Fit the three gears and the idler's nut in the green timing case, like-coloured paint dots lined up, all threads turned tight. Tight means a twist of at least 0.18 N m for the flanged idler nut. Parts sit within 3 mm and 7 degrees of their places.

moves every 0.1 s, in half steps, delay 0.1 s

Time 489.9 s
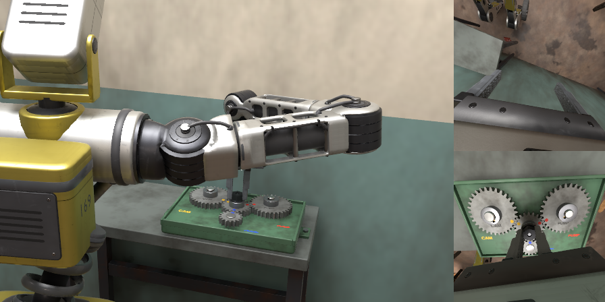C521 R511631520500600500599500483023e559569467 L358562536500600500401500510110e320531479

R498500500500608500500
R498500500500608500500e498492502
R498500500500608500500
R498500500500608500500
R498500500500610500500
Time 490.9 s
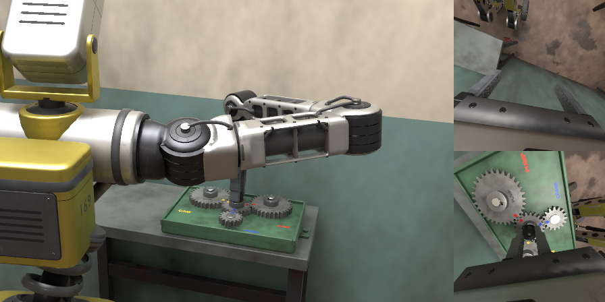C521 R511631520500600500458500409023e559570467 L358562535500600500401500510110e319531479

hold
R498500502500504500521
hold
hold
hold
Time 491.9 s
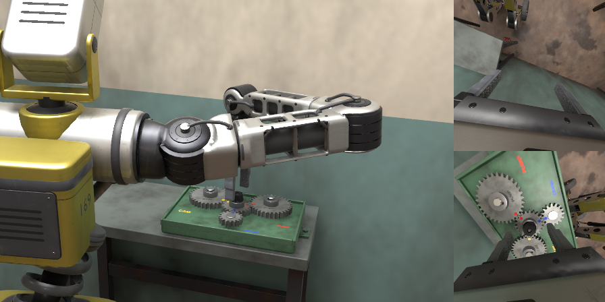C521 R510626520500600500457500410070e559569467 L358562536500600500401500510110e319531479

R490422463e504494478
R487434447e505498471
R489458453e504500476
R491480467
R494494482
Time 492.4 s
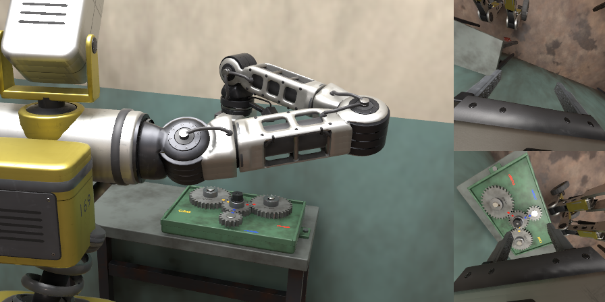C521 R508610510500600501456501410070e559567461 L358562535500600500401500510110e319531479

hold
R500500500
hold
hold
hold
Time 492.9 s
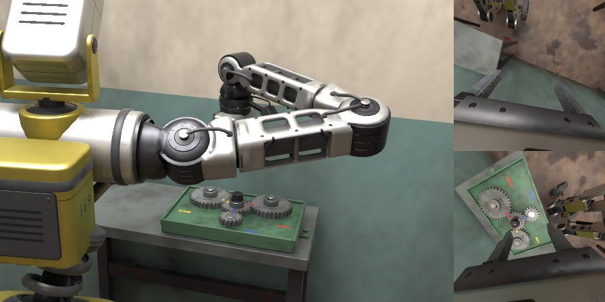C521 R507609508500600500457500410070e559567460 L358562536500600500401500510110e320531479

hold
hold
hold
hold
hold
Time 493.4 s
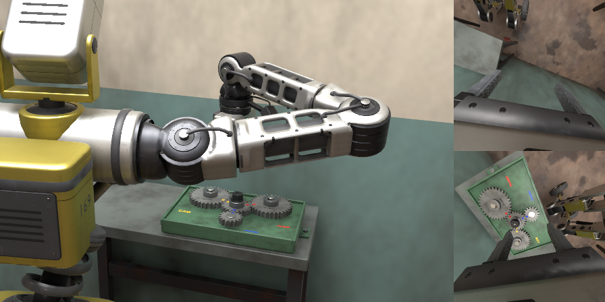C521 R507609508500600500457500410070e559567460 L358562536500600500401500510110e319531479

done
